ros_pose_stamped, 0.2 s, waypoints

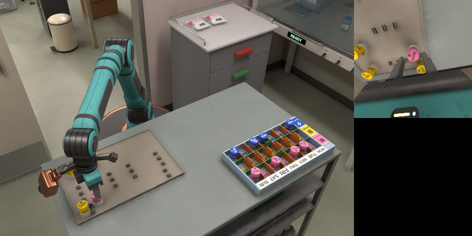R 662 -543 964, 0 0 -100, 99 -11 0, 46. Base. Camera 1381 -733 1869, -60 46 -65, 62 79 -2
pose: {position: {x: 0.6620, y: -0.5431, z: 0.9643}, orientation: {x: -0.745, y: -0.667, z: 0.001, w: 0.002}}
gripper: {position: 0.0459}
base: {forward: 0.0000, left: 0.0000, turn_left: 0.000}

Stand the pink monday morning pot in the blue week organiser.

pose: {position: {x: 0.6616, y: -0.5423, z: 0.9491}, orientation: {x: -0.745, y: -0.667, z: 0.001, w: 0.001}}
base: {forward: 0.0001, left: 0.0000, turn_left: 0.000}
